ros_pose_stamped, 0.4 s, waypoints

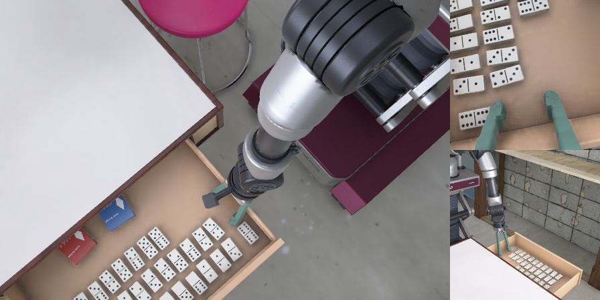R 625 5 638, 31 0 -95, 0 -100 -1, 54. Camera 667 59 1674, -12 -14 -98, -76 65 0
pose: {position: {x: 0.6247, y: 0.0050, z: 0.6381}, orientation: {x: -0.988, y: 0.003, z: -0.155, w: 0.003}}
gripper: {position: 0.0541}

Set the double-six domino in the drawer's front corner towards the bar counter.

pose: {position: {x: 0.6244, y: 0.0313, z: 0.6370}, orientation: {x: -0.988, y: 0.002, z: -0.154, w: 0.003}}
